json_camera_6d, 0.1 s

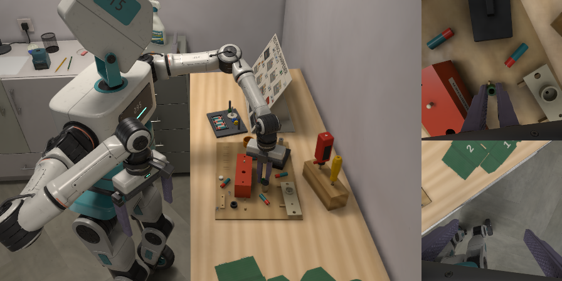R -159 187 1020, 3 77 64, -65 50 -57, 128. L 196 146 1487, 3 77 64, 92 23 -32, 17. Base. Camera 1094, -3 -77 -64
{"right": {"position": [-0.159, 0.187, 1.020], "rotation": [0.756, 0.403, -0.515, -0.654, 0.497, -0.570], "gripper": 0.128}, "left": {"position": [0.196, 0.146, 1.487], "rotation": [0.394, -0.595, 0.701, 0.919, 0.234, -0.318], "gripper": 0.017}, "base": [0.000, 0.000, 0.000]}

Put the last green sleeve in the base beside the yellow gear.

{"right": {"position": [-0.159, 0.187, 1.020], "rotation": [0.756, 0.403, -0.515, -0.654, 0.497, -0.570], "gripper": 0.128}, "left": {"position": [0.196, 0.128, 1.475], "rotation": [0.386, -0.597, 0.704, 0.922, 0.228, -0.312], "gripper": 0.009}, "base": [0.000, 0.000, 0.000]}
